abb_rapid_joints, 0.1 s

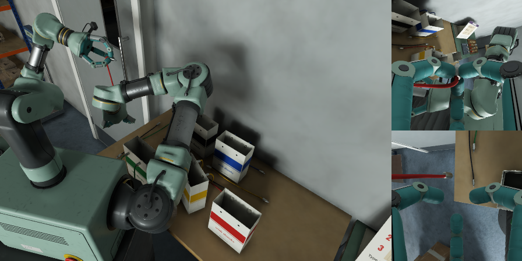R joints 113 8 -101 119 -135 86 65, 462 79 1144, 52 21 -83, -73 -39 -56, 36, tips 0 -26 132, 23 13 132, -23 13 132. L joints 77 29 -24 87 -101 108 -57, 519 92 1371, 0 -94 -34, 9 -34 94, 7, tips 0 12 132, 10 -5 132, -10 -5 132. Torso joints 455. Base. Camera -229 -338 1801, 73 11 -68, 20 -98 6
T_ROB_R: MoveAbsJ [112.6,7.9,-101.4,119.0,-135.1,86.5,65.1], vmax, fine, tool0;
T_ROB_R: g_MoveTo 36.4;
T_ROB_R: Set_thumb [0.0,-26.3,132.4];
T_ROB_R: Set_index [22.5,13.1,132.2];
T_ROB_R: Set_middle [-22.8,13.0,132.3];
T_ROB_L: MoveAbsJ [76.5,29.5,-23.9,86.6,-101.2,107.9,-56.9], vmax, fine, tool0;
T_ROB_L: g_MoveTo 6.5;
T_ROB_L: Set_thumb [0.0,11.6,132.2];
T_ROB_L: Set_index [9.7,-5.3,131.6];
T_ROB_L: Set_middle [-10.0,-4.9,131.9];
Set_torso [455.4];
Set_base [0.0,0.0,0.0];

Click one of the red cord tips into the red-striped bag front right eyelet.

T_ROB_R: MoveAbsJ [115.6,17.0,-104.5,123.5,-124.2,81.6,46.2], vmax, fine, tool0;
T_ROB_R: g_MoveTo 46.2;
T_ROB_R: Set_thumb [0.0,-32.3,134.4];
T_ROB_R: Set_index [29.5,17.1,136.3];
T_ROB_R: Set_middle [-29.3,17.0,136.3];
T_ROB_L: MoveAbsJ [77.0,29.4,-24.0,86.3,-101.2,108.1,-56.9], vmax, fine, tool0;
T_ROB_L: g_MoveTo 6.0;
T_ROB_L: Set_thumb [0.0,-5.0,118.8];
T_ROB_L: Set_index [-12.1,6.8,111.7];
T_ROB_L: Set_middle [12.9,7.3,109.8];
Set_torso [452.6];
